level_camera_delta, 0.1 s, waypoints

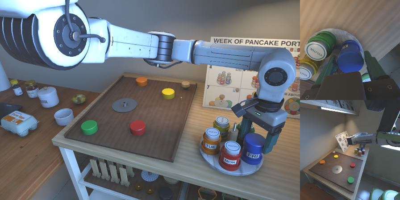R 290 447 457, 0 100 0, 47 0 -88, 68. Base. Camera 531, -3 54 84, 100 5 0

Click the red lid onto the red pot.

R500470500500501500498 B500500500
